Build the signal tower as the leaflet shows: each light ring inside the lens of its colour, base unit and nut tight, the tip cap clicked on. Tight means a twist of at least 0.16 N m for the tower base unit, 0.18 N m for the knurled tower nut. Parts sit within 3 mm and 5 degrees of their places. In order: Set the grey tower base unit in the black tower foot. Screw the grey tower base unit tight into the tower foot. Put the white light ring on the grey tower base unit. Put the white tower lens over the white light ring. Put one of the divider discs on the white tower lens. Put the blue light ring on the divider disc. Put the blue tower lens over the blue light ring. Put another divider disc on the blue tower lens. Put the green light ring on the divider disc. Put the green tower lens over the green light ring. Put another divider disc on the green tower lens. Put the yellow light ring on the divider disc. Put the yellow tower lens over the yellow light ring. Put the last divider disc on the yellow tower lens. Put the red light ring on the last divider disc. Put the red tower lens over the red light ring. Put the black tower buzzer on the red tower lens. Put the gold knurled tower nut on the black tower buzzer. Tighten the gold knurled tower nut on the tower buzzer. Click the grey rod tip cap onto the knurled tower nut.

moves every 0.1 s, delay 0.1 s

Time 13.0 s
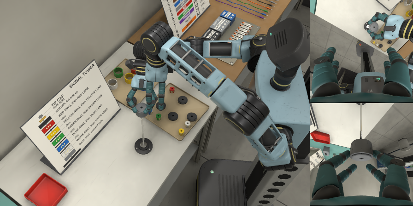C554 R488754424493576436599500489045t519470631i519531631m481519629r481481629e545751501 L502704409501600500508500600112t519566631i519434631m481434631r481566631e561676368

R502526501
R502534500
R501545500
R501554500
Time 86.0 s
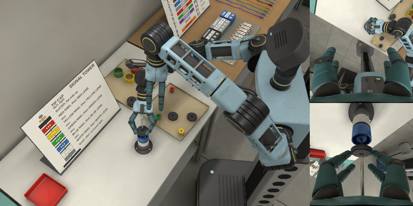C554 R488796425493577436599500489045t518470631i519531631m481524630r481476630e551763508 L502704409501600500508500600112t519566631i519434631m481434631r481566631e561676367

hold
R501502500
hold
hold
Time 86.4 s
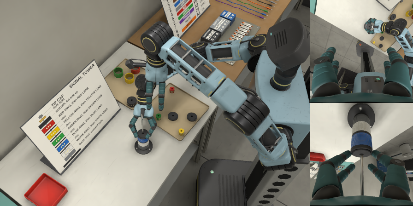C554 R488800425493577436599500489046t518470631i519532631m481524630r481476630e552763507 L502704409501600500508500600112t519566631i519434631m481434631r481566631e561676367

Rt500502500i500496500
R501499500t501500500i500501500
Rt500498500i500502500m500502500r500498500
R502499503t500496500i500504500m500505500r500495500
R503498514t500491500i500508500m500512501r500487501
R505497527t500494500i500507500m500512501
R508498542500503500500i500503500
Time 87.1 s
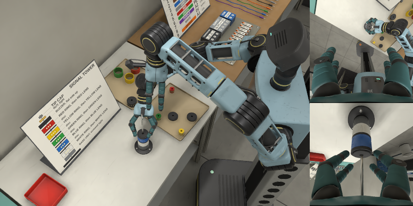C554 R488799428493577436599500488059t519463631i519538631m481533631r481467631e553763510 L502704409501600500508500600112t519566631i519434631m481434631r481566631e561676368

R513501552500507500500r500496500
R523510561500518500500i500499500r500498500
R533519565500529500500
R542526567500538500500r500499500
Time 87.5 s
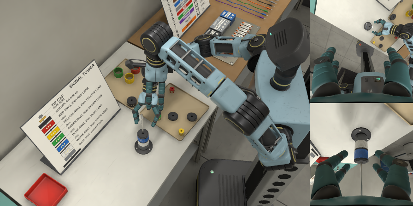C554 R493802446482577438596500473060t519462631i519538631m481537631r481463631e565765526 L502704409501600500508500600112t519566631i519434631m481434631r481566631e561676367

R546528564499541500500
R542524553499535499500
R533518539499527499500
R520511522500516499500
